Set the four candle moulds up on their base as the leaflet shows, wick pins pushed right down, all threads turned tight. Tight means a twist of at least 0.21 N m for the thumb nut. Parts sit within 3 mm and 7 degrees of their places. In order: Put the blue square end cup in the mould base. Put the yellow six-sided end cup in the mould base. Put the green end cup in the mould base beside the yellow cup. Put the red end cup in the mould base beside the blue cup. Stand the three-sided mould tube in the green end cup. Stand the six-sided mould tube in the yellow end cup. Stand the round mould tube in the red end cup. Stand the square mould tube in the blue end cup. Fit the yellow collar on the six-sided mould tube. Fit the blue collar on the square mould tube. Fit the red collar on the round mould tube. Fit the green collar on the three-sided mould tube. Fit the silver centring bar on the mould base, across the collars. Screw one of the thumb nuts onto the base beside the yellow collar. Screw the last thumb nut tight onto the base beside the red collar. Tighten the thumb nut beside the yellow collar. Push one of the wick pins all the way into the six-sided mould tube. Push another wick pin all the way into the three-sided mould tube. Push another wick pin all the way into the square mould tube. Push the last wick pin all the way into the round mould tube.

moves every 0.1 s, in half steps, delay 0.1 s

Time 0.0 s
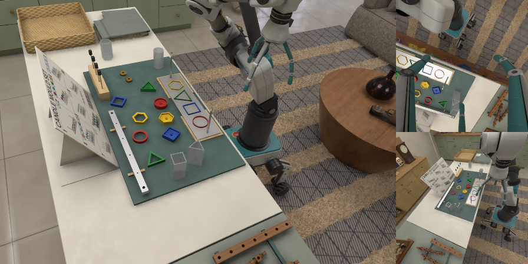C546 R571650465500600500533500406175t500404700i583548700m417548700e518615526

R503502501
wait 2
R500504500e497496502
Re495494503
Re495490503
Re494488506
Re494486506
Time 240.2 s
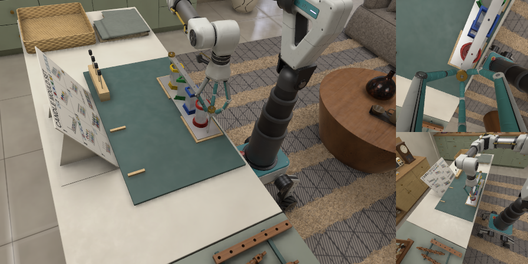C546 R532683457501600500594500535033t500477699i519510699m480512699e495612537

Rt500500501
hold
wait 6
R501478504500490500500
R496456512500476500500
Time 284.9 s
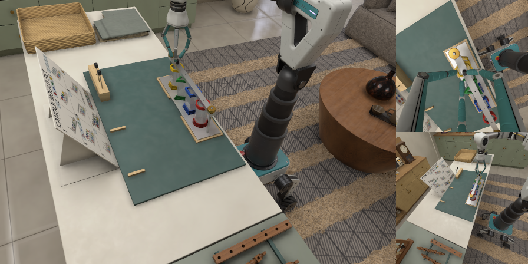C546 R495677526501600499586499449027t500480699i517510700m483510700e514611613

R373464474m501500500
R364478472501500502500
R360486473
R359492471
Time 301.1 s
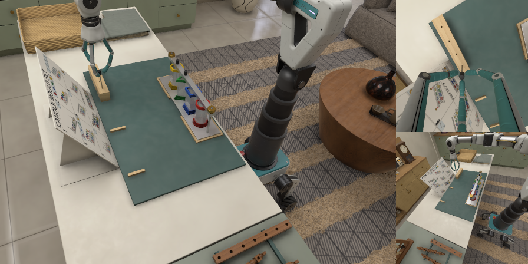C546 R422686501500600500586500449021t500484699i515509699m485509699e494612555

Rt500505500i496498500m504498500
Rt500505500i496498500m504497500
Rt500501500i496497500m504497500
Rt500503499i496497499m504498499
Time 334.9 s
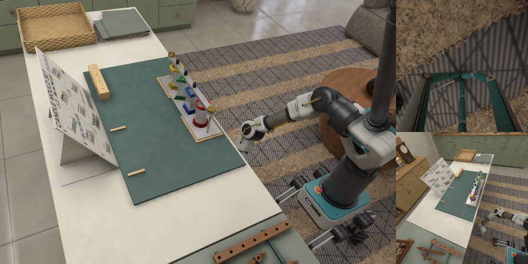C546 R591909458500600499416500554006t500489698i503502698m488508699e597765511

hold
hold
hold
hold
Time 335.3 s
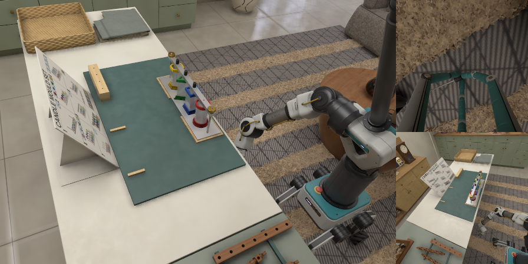C546 R591905458500600500416500554006t500489698i502502698m488507699e596763513

R507476500t500507498i494497498
R512452499
R517424501
R522408500
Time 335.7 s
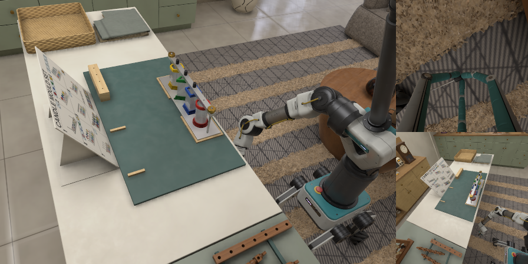C546 R592901458499600499416500554006t500489699i503502698m488507699e595761515

R524400501
R527396501e475446550
R526394502i493496497m510492496
R526396502
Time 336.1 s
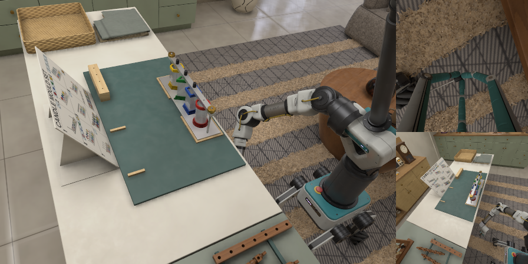C546 R596885458499600499416500554006t500489699i503502698m488507699e592754524

R524406501i494497498
R520420501
R514446500
hold
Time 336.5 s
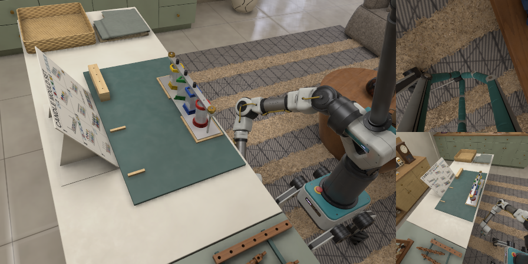C546 R599870458499600499416500554006t500488699i503502698m488507699e590747530

hold
hold
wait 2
R500498500
R499492498
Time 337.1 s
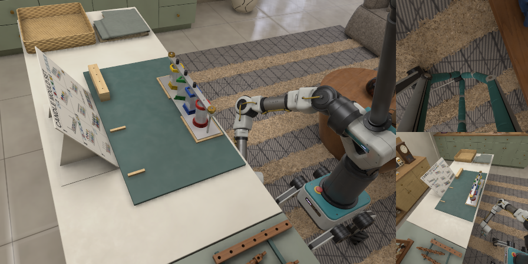C546 R600868458500600500416500554006t500488699i503502698m488507699e589746531

R496482498e506484506
R496472498e513474506
R496462498499500503500e519462507
R499454498e521452506
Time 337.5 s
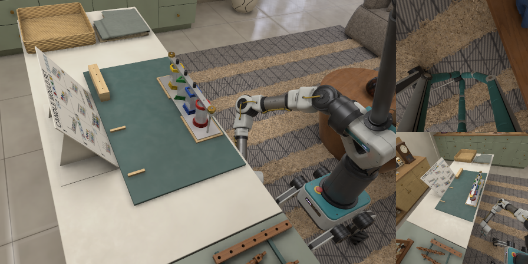C546 R599865458499600500416500554006t500488699i503502698m488507699e590744532

R499446498e521444506
R499436498e519436507
R500430500e520432508
R499432498e519432507
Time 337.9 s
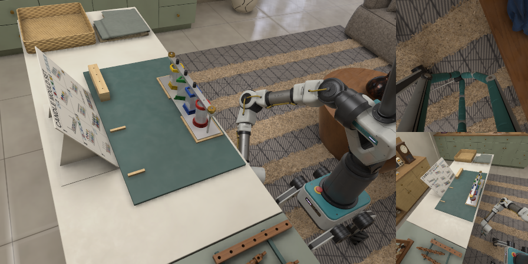C546 R598857457498600499416499554006t500488699i503502698m488507699e593736533

R500438500e519434504
R500442500e518436502
R502444499500500500500e518436502
R502442499e518436502
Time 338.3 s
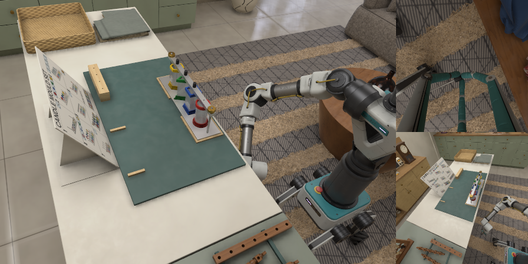C546 R598846457498600499416499554006t500488699i503502698m488507699e596726533

R502442499e518434502
R503440501e518434502
R500442500e517434501
R503442501e516434502
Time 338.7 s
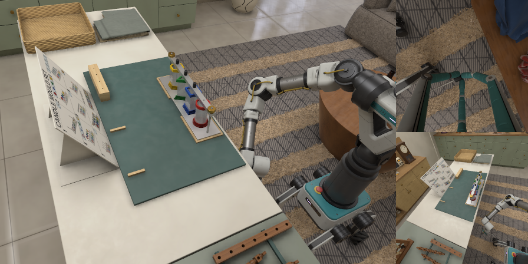C546 R598836457498600499416499554006t500488699i503502698m488507699e600716533

R503444501e516436502
R502446499e516438502
R503448501e517440501
R503446501m510491495e516438502
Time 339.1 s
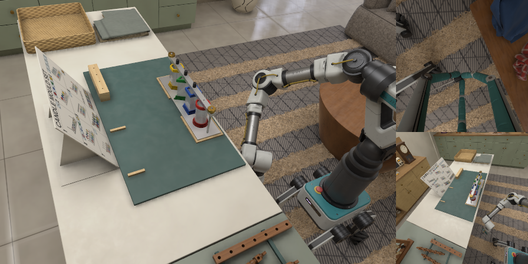C546 R598827457498600499416499554006t500488699i503502698m488507699e602707532

R501446502e516438502
R503446501e514438500
R503446501e514438500
R504444499e514438500
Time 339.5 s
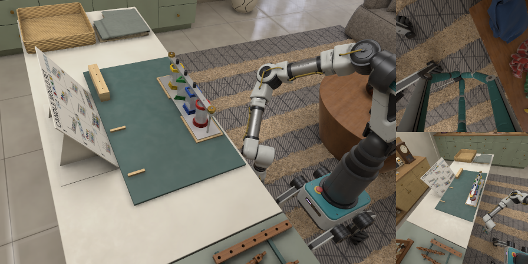C546 R598819457498600499416499554006t500488699i503502698m488507698e605697532

R503444501e513438501
R503446501e513440501
R503448501e513440501
R503448501e513440501
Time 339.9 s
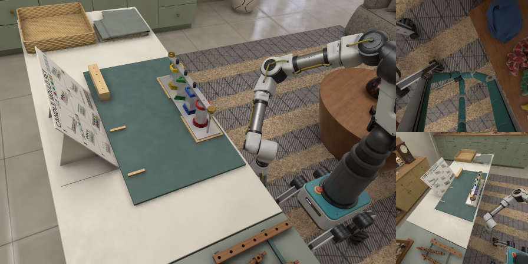C546 R599810457498600499416499554006t500488699i503502698m488507698e607688532

R503446501e513440501
R504446499e511440502
R504446499e510440501
R503446501502500499500e510440501
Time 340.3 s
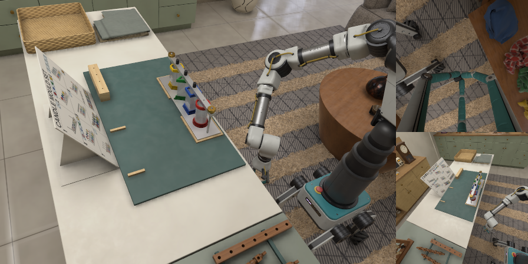C546 R599801457498600499416499554006t500488699i503502698m488507698e609679531

R503446501e510440501
R503446501e508440502
R504452502e508442502
R506458501e510446501
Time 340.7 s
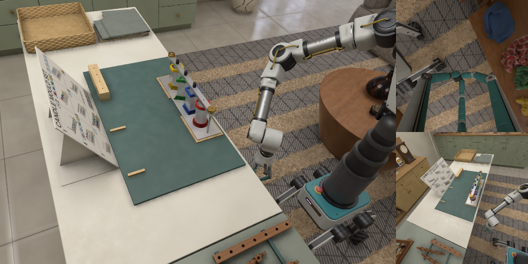C546 R599792458499600500416499554006t500488699i503502698m488507698e611670531

R504466499499500498500e509454499
R503476501e507466500
R503486501
R503494501
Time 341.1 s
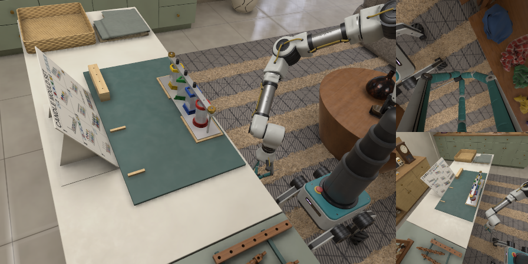C546 R600786458499600499416500554006t500488699i503502698m488507698e613663530

hold
Ri495497498
hold
hold
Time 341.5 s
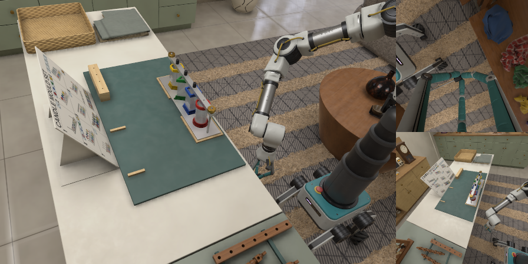C546 R600786458500600499416500554006t500488699i503502698m488507698e613662530

R504474499503500501500
R507446500
R511414498
R513392498
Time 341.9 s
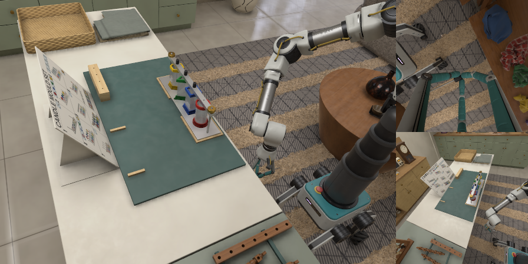C546 R600782458500600500416500554006t500488699i503501698m488507698e612661531

R513378498
R513372498
R513368498
R512368497t500508497i493497497m511491495
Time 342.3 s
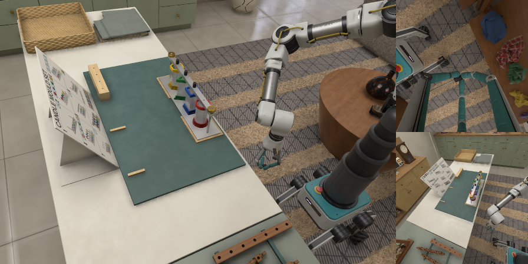C546 R602764458499600500416499554006t500488699i503501698m488507698e610653537

R512368497t500510497i492496497m512490495
R511368495t500511497i490495496m514489494
R510368493i491495496
R510368493
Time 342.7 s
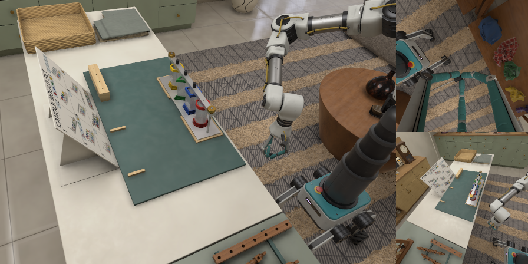C546 R603743457499600500416499554006t500489699i502501698m488507698e607645542

R507368493t500509497i493496497m512489494
R507368493t500507498i496498499m509491496
R504368492
R503368491t500508497i495497498m510491495
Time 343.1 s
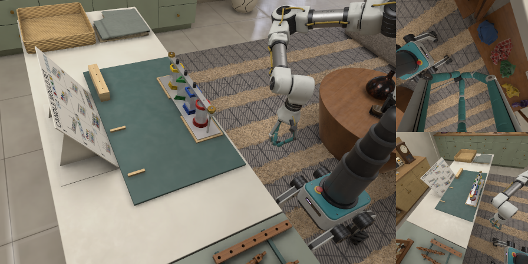C546 R604722456499600500416499554006t500488699i503501698m488506698e605637544

R502368489
R502370489
R499370488e481444489
R499370488e481442489
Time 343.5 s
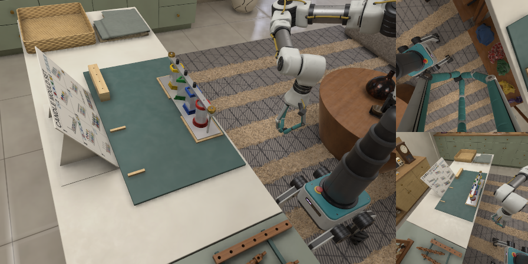C546 R604701455499600500416499554006t500488699i503501699m488506698e602630543

R497368488
R496368486
R493370486
R493376486e483426478
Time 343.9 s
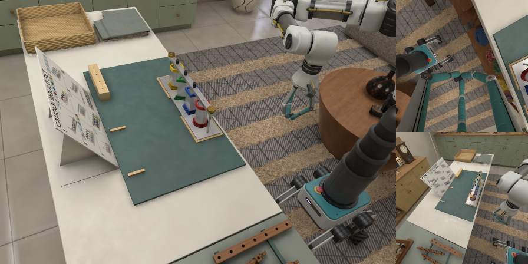C546 R603680453499600500416499554006t500488699i503501699m488506698e599621540

R494390487e486424483
R495408489e491426489
R497440492e496450493
hold
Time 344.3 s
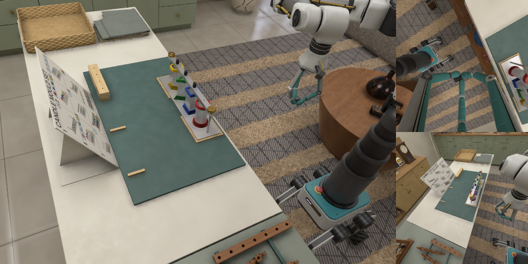C546 R602661451500600500416499554006t500488699i503501699m488506698e596610536

hold
hold
hold
hold
B503497500
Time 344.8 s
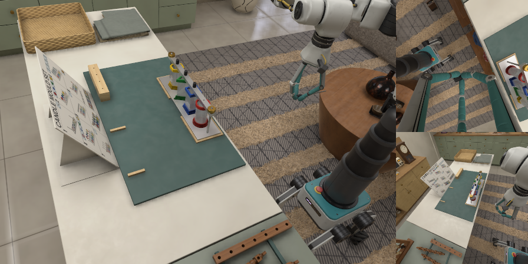C546 R601657450500600500416500554006t500488699i503501699m488506698e596607536

B509490500
B516481500
B522473500
B527467500
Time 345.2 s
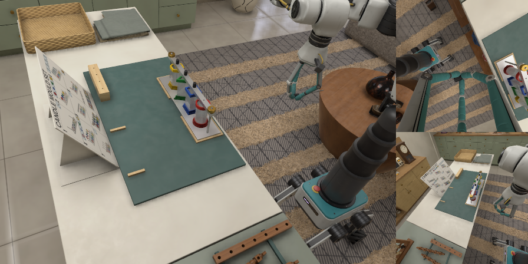C546 R597657451499600501416499554006t500488699i503501699m488506698e591607538

B532461500
B536457499
B539454499
B542451500
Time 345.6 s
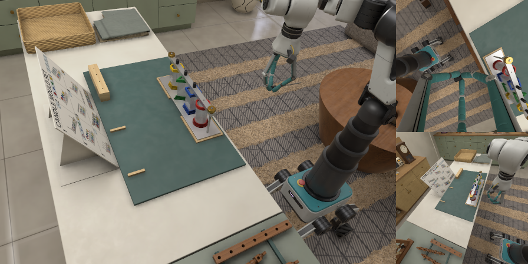C546 R578657461499600501416499554006t500488699i503501699m488506698e572607547

B544448500
B544447500
B544448500
B543450499
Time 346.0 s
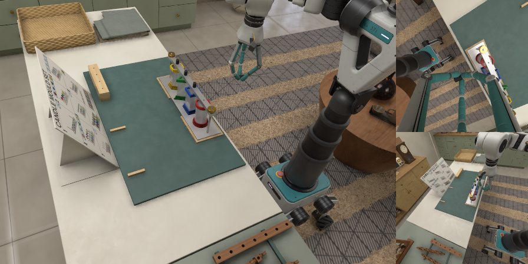C546 R551658473500600500416500554006t500488699i503501699m488506698e546607559

B540453499
B536457500
B533461500
B528466500
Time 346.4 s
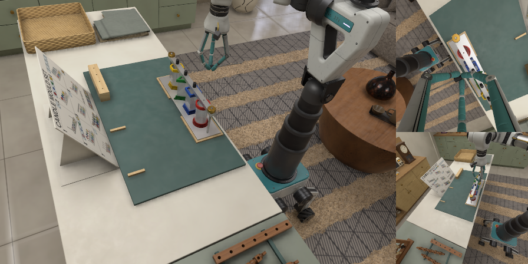C546 R526658485500600500416500555006t500488699i503501699m488506698e521607569

B522473500
B516480500
B511488500
hold
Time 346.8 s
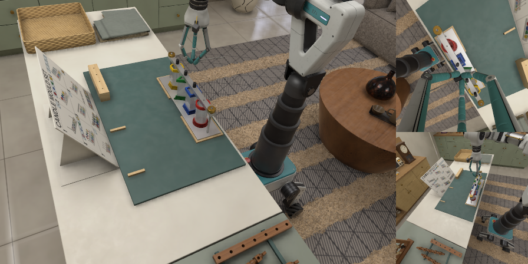C546 R511658491500600500416500555006t500488699i503501699m488506698e506607575

hold
hold
hold
hold
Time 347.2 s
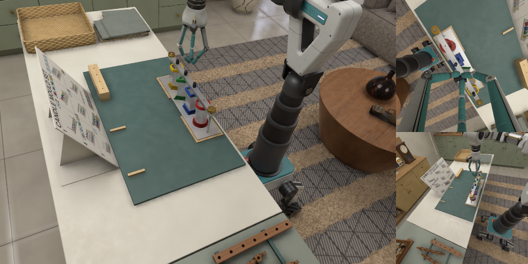C546 R511657491499600501416499554006t500488699i503501699m488506698e504607575

hold
hold
hold
hold
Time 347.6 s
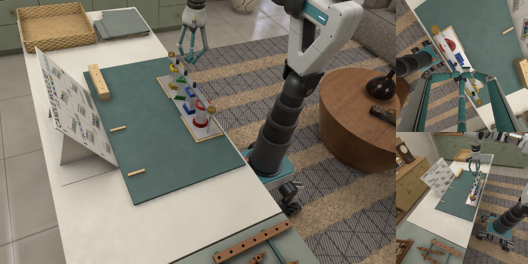C546 R510657491500600500416499554006t500488699i503501699m488506698e504607576

hold
B497500500
B486502500
B472504500
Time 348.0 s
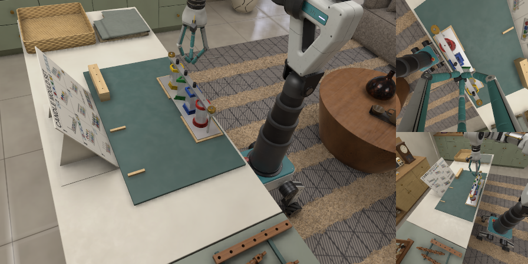C546 R511658492500600500416500554006t500488699i503501699m488506698e505607577

B459505500
B449506500
B442507500
B440508500
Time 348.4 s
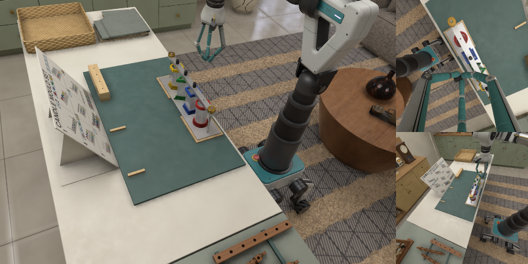C546 R529658498500600500416500555006t500488699i503501699m488506698e520607582

B443507500
B449506500
Rt501509497i494497497m509491496 B458505499
B471504499
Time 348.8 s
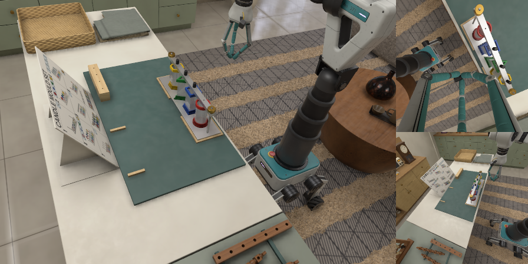C546 R552657505499600500416499554006t500488699i503501699m488506698e543607590

B486502500
hold
hold
hold
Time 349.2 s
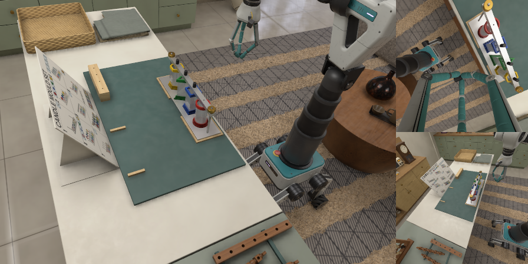C546 R557658507500600500416499555006t500488699i502501698m488506698e551607593

hold
hold
hold
hold
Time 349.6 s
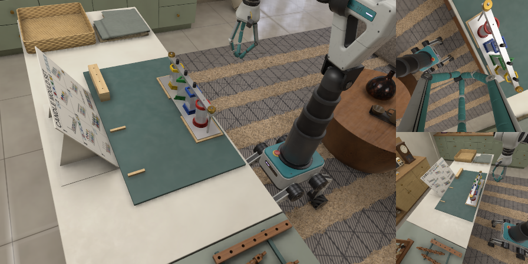C546 R557658507500600500416500555006t500488699i502501698m488506698e551607592

hold
R504476499e502478506
R503456498499500503500e502456503
R498450489496502512500e502450503
R494462480495504525500e500456500
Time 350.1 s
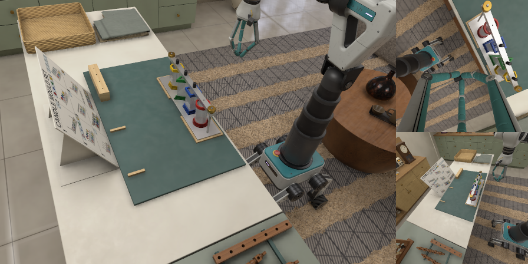C546 R557655507499600500416499555006t500488699i502501698m488506698e551605592

R490476473492504534500
R486486468489504538500
R484492465489504541500
R482494466489504541500
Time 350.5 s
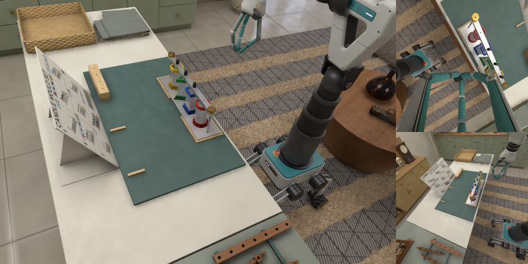C546 R554649504484599497418489556006t500488699i502501698m488506698e551599590

R482496466489504541500
R482498466486504540500
R482500466486504540500
R481500464486504540500
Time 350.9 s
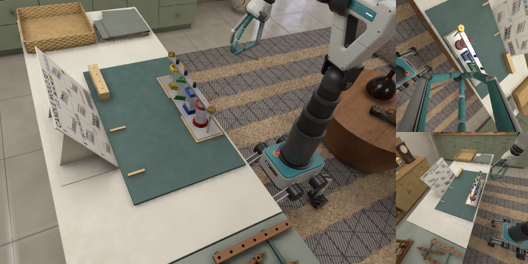C546 R549648498462592491424474559006t500488699i502501698m488506698e550597587

R483500463486504540500
R483500463486504540500
R481500464486504540500
R481500464486504540500i495497498m510492496
